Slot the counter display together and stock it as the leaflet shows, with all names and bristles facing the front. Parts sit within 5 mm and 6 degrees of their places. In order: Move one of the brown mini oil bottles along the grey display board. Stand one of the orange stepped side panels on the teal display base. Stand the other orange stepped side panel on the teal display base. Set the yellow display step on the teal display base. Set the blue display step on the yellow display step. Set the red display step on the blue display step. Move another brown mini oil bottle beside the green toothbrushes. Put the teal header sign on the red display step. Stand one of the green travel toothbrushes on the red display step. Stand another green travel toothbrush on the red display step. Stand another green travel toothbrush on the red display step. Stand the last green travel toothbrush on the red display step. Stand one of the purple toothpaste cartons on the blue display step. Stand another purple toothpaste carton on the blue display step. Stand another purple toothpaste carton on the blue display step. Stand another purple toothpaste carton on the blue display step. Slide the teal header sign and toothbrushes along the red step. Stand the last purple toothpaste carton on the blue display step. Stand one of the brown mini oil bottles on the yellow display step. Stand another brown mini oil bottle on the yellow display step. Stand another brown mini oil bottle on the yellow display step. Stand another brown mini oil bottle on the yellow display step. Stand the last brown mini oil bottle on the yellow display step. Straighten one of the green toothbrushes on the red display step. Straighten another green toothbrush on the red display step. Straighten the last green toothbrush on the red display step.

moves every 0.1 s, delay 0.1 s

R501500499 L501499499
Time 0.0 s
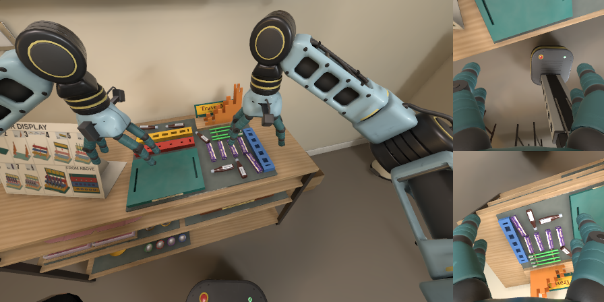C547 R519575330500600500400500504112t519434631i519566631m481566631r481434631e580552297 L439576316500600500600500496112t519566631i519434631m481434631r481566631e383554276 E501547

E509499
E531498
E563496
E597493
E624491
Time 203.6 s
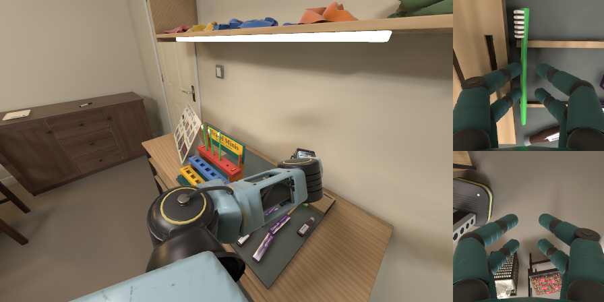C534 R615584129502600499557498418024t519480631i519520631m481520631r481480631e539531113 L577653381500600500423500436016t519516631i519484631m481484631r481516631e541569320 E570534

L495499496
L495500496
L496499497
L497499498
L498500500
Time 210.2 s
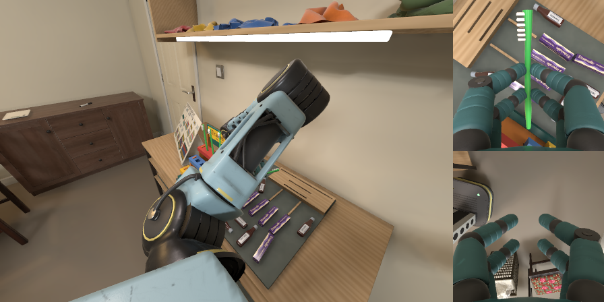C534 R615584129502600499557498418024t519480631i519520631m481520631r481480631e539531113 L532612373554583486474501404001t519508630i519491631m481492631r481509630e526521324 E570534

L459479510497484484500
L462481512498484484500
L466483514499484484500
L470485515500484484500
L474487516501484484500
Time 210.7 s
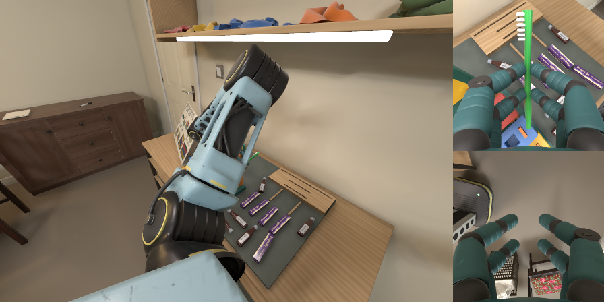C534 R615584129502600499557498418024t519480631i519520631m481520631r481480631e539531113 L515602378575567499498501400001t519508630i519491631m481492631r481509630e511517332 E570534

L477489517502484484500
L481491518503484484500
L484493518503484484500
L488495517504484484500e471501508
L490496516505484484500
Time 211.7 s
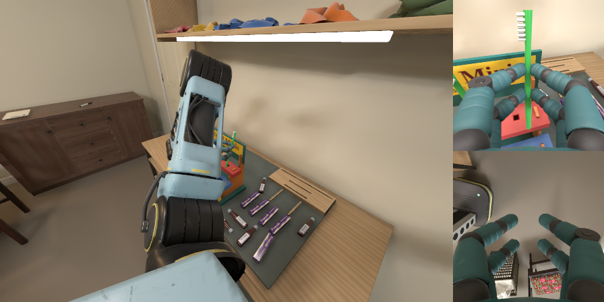C534 R615584129502600499557498418024t519480631i519520631m481520631r481480631e540531113 L504595393587524543544500410001t519508630i519491631m481492631r481509630e487519341 E570534

L494502507508485488500t500478488m500535474
L494502505508487489500
L495502503507489492500
L496501501505493494500
L497500500502496497500
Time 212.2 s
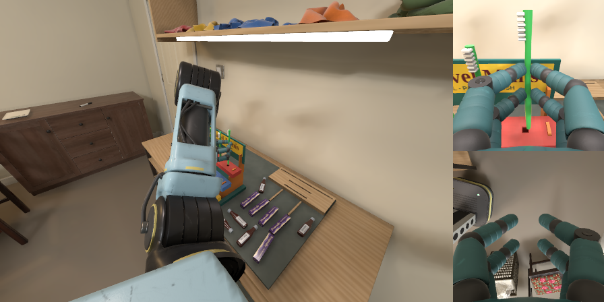C534 R615584129502600499557498418024t519480631i519520631m481520631r481480631e540531113 L502595397578503562562500422001t519508630i519491631m481492631r481509630e482524344 E570534

hold
hold
hold
L499501500501500500500
L499503501
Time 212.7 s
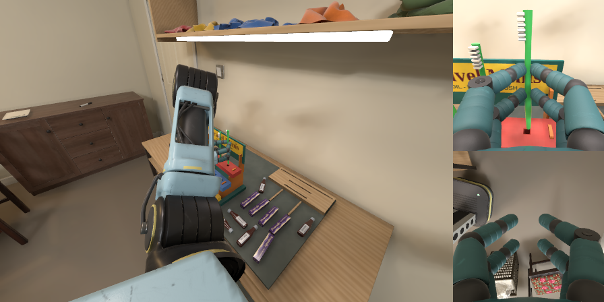C534 R615584129502600499557498418024t519480631i519520631m481520631r481480631e539531113 L501595397576500565565500424001t519508630i519491631m481492631r481509630e481524345 E570534

L499505501502500500500
L499506501
L499506501
L498507500
L499508500
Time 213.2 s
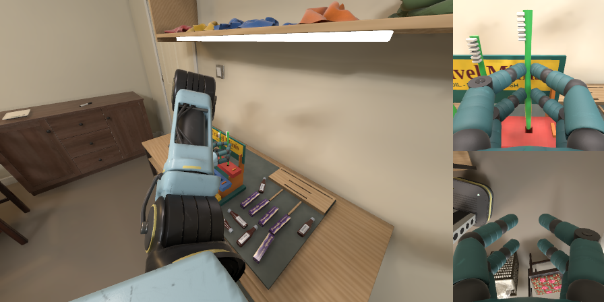C534 R615584129502600499557498418024t519480631i519520631m481520631r481480631e540531113 L501598398576498565565501424001t519508630i519491631m481492631r481509630e480527346 E570534

L499510499
L499514499
L499518501
L499518502t500477486m500534475
hold
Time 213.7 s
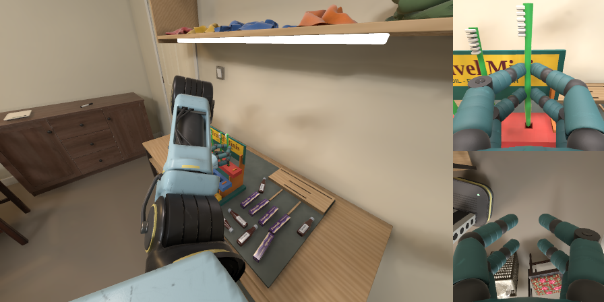C533 R615584130502600500557499418024t519480631i519520631m481520631r481480631e540531115 L501601399576497565565502424001t519508630i519491631m481492631r481509630e479530349 E570534

hold
hold
L499504500
hold
hold
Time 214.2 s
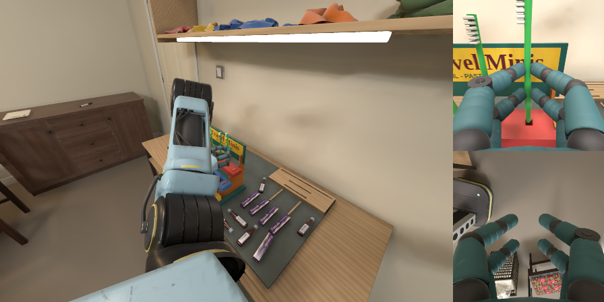C534 R615584129502600499557498418024t519480631i519520631m481520631r481480631e540531114 L501602398576497565565502424001t520508630i519491631m481492631r481509630e478531349 E570534

hold
hold
hold
hold
L499498500
L499493500500500500500
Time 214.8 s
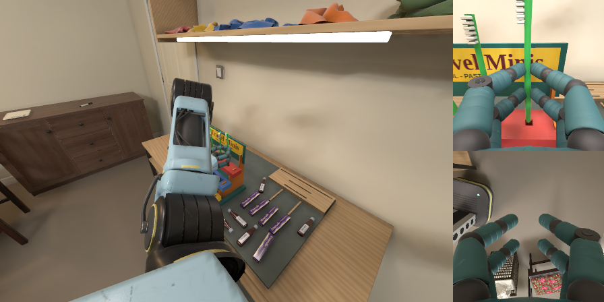C534 R615584129502600499557498418024t519480631i519520631m481520631r481480631e540531114 L501602398576497565565502424001t520508630i519491631m481492631r481509630e478531349 E570534

L499492500
hold
hold
hold
hold
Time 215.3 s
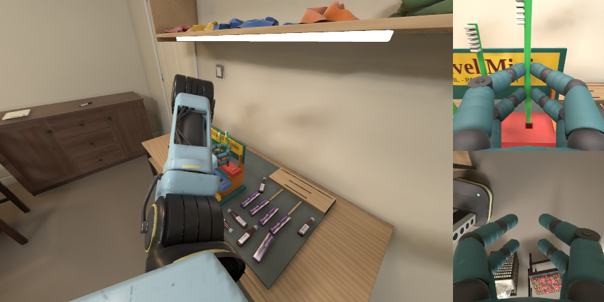C534 R615584129502600499557498418024t519480631i519520631m481520631r481480631e540531113 L501600398576498565565502424001t519508630i519491631m481492631r481509630e479529347 E570534

L499502500499500501500
L499503501
L499505500498500502500
L499506500499500501500
L499508499
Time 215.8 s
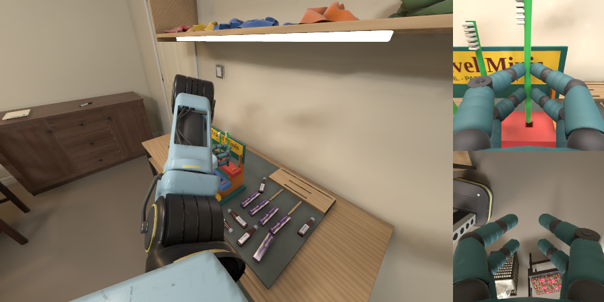C534 R615584129502600499557498418024t519480631i519520631m481520631r481480631e540531113 L501601398576500565565502424001t519508630i519491631m481492631r481509630e479530347 E570534

L499510499
L499513500
L499513501
L499510500
hold
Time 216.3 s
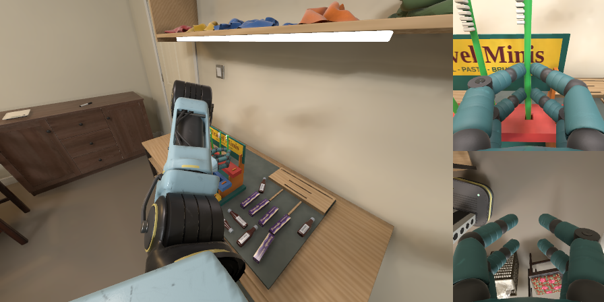C534 R615584129502600499557498418024t519480631i519520631m481520631r481480631e540531113 L501606398576500565565502424001t519508630i519491631m481492631r481509630e478533349 E570534

hold
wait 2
Lt499483491i500528483m500528483r500474484
Lt500494497i500510495m500510495r500490495
Lt500501500i500499500m500499500r500501500
Lt500503500i500497500m500497500r500503500
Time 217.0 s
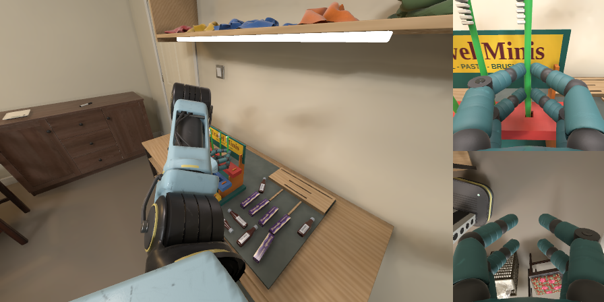C534 R615584129502600499557498418024t519480631i519520631m481520631r481480631e540531114 L501607398576500565565502424002t519509630i519491631m481491631r481509630e478534349 E570534

Lt500505500i500495500m500496500r500505500
Lt500511500i500489499m500489499r500511500
Lt499510501i500490500
Lt499506501i500494500m500492500r500506501
Lm500497500
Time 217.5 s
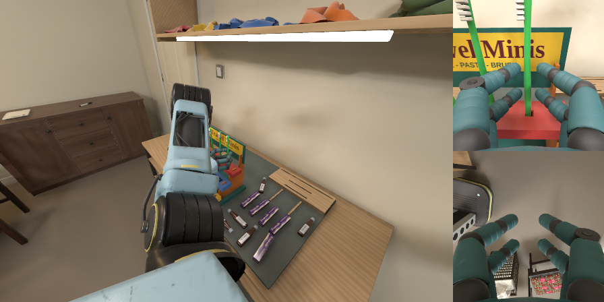C534 R615584129502600499557498418024t519480631i519520631m481520631r481480631e540531113 L501607398576500565565502424024t519520631i519480631m481481631r481520631e477534349 E570534

hold
L498499498
L489499491
L480499483499500501500
L476495479496500504500
L479488481492500509500
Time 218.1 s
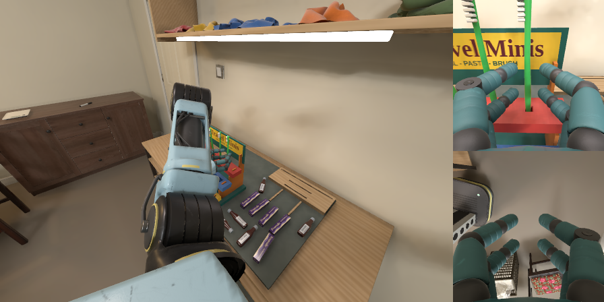C534 R615584129502600499557498418024t519480631i519520631m481520631r481480631e539531113 L498607395576500565565502424025t518521631i519479631m481479631r481521631e477534349 E570534

L486479488488500513500
L494471495486500516500
L499465500485500517500e545454468
L502462503485500517500
L502463504485500517500
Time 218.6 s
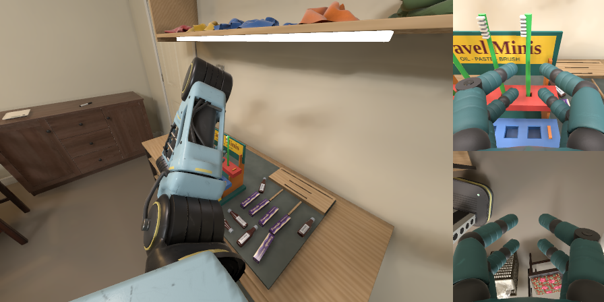C534 R615584129502600499557498418024t519480631i519520631m481520631r481480631e540531113 L493599391573526563565501424025t518521631i519479631m481479631r481521631e490520342 E570534

L503465505485500518500
L503468506485499518500
L504471506485499518500
L504476506485500517500
L503480506485500517500
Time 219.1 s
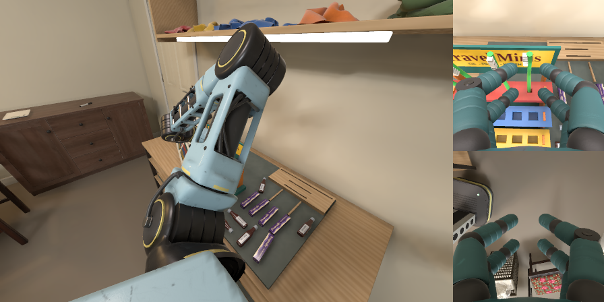C534 R615584129502600499557498418024t519480631i519520631m481520631r481480631e539531114 L494585393562558553565501424025t518521631i519479631m481479631r481521631e510510326 E570534

L503485506484500517500
L503489506484500518500
L503492505485500518500
L503493504485500517500
L504494503485500517500
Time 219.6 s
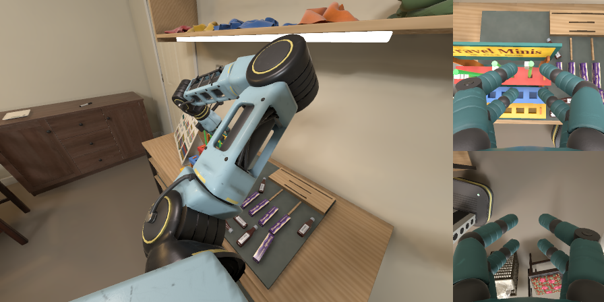C534 R615584129502600499557498418024t519480631i519520631m481520631r481480631e539531113 L496579395543583536564501423025t518521631i519479631m481479631r481521631e522515321 E570534

L504495503485500517500
L505496504485500518500
L505496503485500518500
L505497503486500517500
L504498503487500515500e502514510
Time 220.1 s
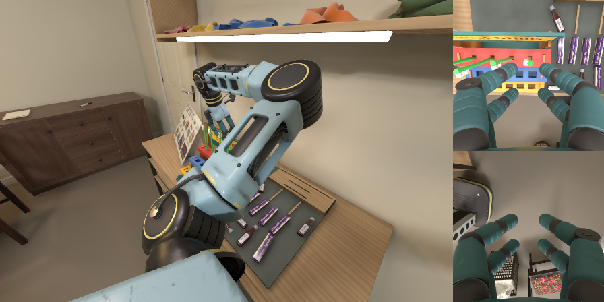C534 R615584129502600499557498418024t519480631i519520631m481520631r481480631e539531113 L497577395518597516564500423025t518521631i519479631m481479631r481521631e528523323 E570534

L502500502489500512500
L501501501491500509500
L500501500495500506500
hold
hold
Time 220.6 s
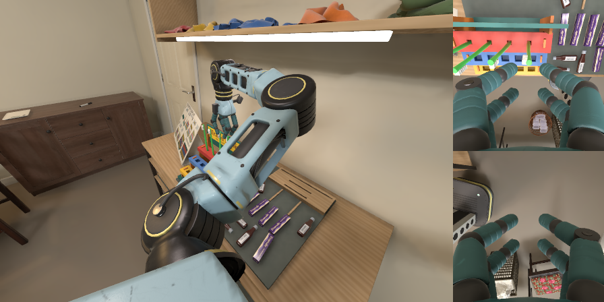C534 R615584129502600499557498418024t519480631i519520631m481520631r481480631e539531113 L498577396500600500564500423025t518521631i519479631m481479631r481521631e529528326 E570534

hold
L498507500500500499500
L497514500
L497517500500501499500
L498516500
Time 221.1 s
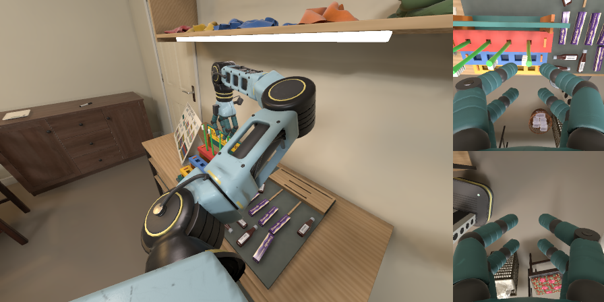C534 R615584129502600499557498418024t519480631i519520631m481520631r481480631e539531113 L498579396500600500564500423025t518521631i519479631m481479631r481521631e529529327 E570534

L498514500
L499512500
L499508500
hold
hold
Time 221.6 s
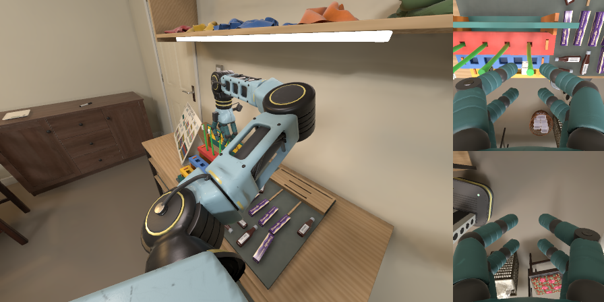C534 R615584129502600499557498418024t519480631i519520631m481520631r481480631e539531113 L498585396500600500563500422025t518521631i519479631m481479631r481521631e530531327 E570534

hold
Lt500495500i500504500m500504500r500494500
hold
Lt500495500i500504500m500504500r500494500
Lt500495500i500504500m500504500r500494500
Lt500495500i500504500m500504500r500494500
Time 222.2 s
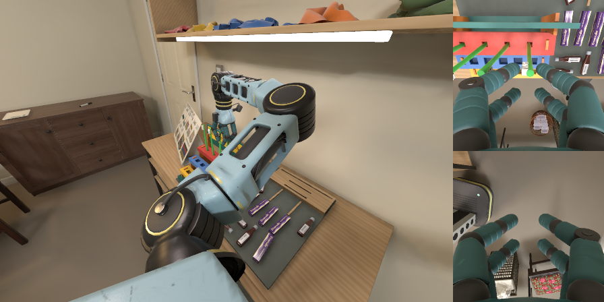C534 R615584129502600499557498418024t519480631i519520631m481520631r481480631e539531113 L498585396500600500563500422017t518516631i519483631m481483631r481515631e530531327 E570534

Lt500495500i500504500m500504500r500494500
Lt500497500i500502500m500504500r500494500
Lt500501500i500499500m500504501r500494500
Lm500504501r500495500
Lm500504500
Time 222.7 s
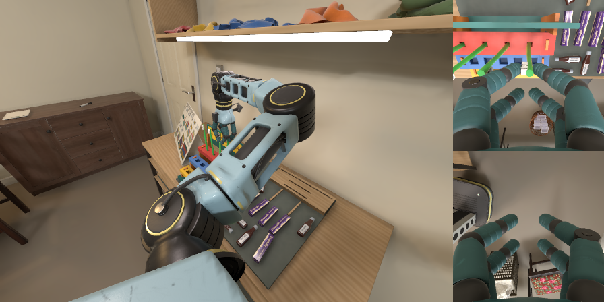C534 R615584129502600499557498418024t519480631i519520631m481520631r481480631e539531113 L498585396500600500563500422012t518512632i519484631m481488631r481508631e530531327 E570534

Lm500506500
Lt500499500m500506500
Lt500495498i500506498m500506497r500493497
Lt500489495i500516494m500514492r500484491
Lt500498499i500502499m500504498r500496498
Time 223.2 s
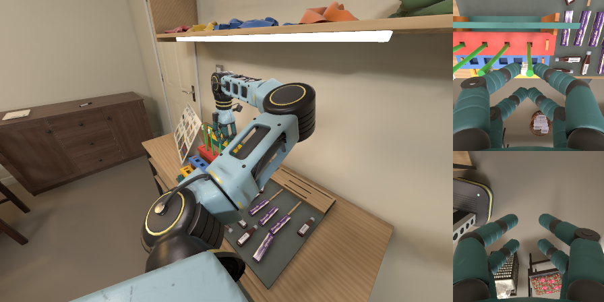C534 R615584129502600499557498418024t519480631i519520631m481520631r481480631e539531113 L498585396500600500563500422012t518512631i519484631m481492632r481506632e530531327 E570534

Lt500494498i500510496m500513495r500488494
Lt500489495i500519492m500521490r500481489
Lt500485493i500524488m500526485r500476485
Li500523489
hold
Lm500524486
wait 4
L499495499
L499491499
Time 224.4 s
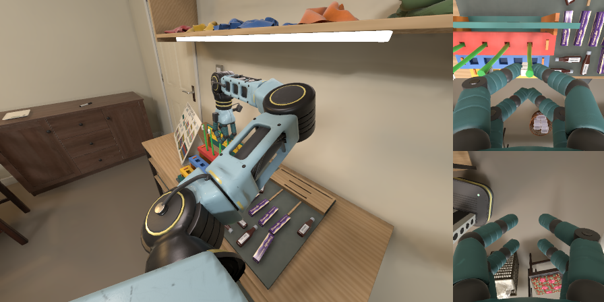C534 R615584129502600499557498418024t519480631i519520631m481520631r481480631e539531113 L498585396500600500563500422008t518510630i519486630m481494631r481504631e530531327 E570534

L499487499
L499487499500499500500
L499490499500498500500e498494498
L499494499500497500500
L499498499500493500500
